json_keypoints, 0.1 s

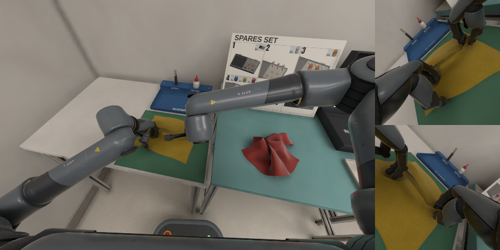R 465 5 769, 1 1 -100, 100 7 1, 0, tips 18 44 121, 25 59 124, 6 59 123, -14 43 56. L 446 171 772, -9 3 -99, -95 29 10, 46, tips 17 -17 123, 27 -81 125, 6 -77 125, -13 -40 67. Base. Head 2 50. Camera 127 2 1257, 64 2 -77, 3 -100 0
{"right": {"points": [463.9, 2.9, 888.8, 455.0, 4.0, 768.8, 474.9, 5.3, 768.9], "thumb": [18.4, 43.5, 120.8], "index": [24.6, 59.0, 124.4], "middle": [5.6, 59.4, 122.9], "ring": [-13.6, 42.7, 56.2]}, "left": {"points": [457.5, 167.1, 891.2, 414.8, 180.6, 775.1, 477.5, 161.6, 768.5], "thumb": [17.1, -16.8, 123.5], "index": [26.6, -80.8, 124.6], "middle": [5.6, -77.3, 124.6], "ring": [-13.1, -39.8, 67.0]}, "base": [0.0, 0.0, 0.000], "head": [0.033, 0.872]}

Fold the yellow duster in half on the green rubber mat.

{"right": {"points": [464.1, 3.0, 888.3, 455.1, 4.1, 768.2, 475.0, 5.4, 768.4], "thumb": [20.4, 64.4, 110.7], "index": [23.6, 44.6, 119.0], "middle": [5.6, 49.4, 118.2], "ring": [-13.4, 42.7, 56.2]}, "left": {"points": [443.1, 166.9, 888.0, 400.0, 179.4, 772.2, 461.1, 163.2, 765.2], "thumb": [17.2, -16.5, 123.5], "index": [26.6, -75.4, 124.6], "middle": [5.6, -76.2, 124.5], "ring": [-13.2, -39.8, 67.1]}}
